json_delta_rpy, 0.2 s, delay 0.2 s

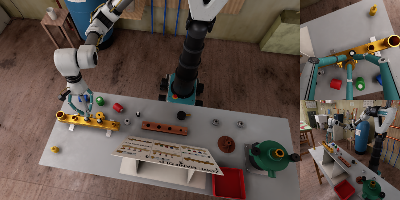R 542 -474 134, 30 4 -95, -69 -68 -25, 21, tips 0 -18 199, 15 7 199, -14 7 198. Base. Camera 825 -108 947, -44 -9 -89, -18 98 -2

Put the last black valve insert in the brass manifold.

{"arm": {"position": {"x": -20.4, "y": 21.8, "z": -4.3}, "rotation": {"roll": -6.1, "pitch": -1.1, "yaw": 5.5}, "grip": 0.15, "middle": {"middle_x": -1.1, "middle_y": 1.2, "middle_z": 0.7}}}
